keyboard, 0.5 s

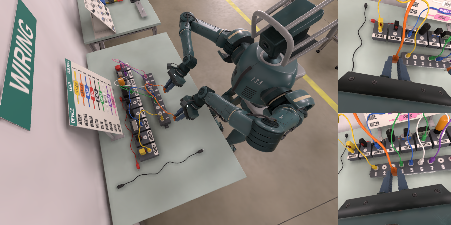R -52 779 574, -63 71 -30, -43 0 90, 15. L 6 764 380, -64 75 -16, -24 0 97, 15. Base. Camera 1740, -4 88 47, 100 5 0

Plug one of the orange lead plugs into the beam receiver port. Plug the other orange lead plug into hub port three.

R> a17 f5 s18 k2 e4 j4 x15 L> a78 f3 s24 k1 q4 j4 x15
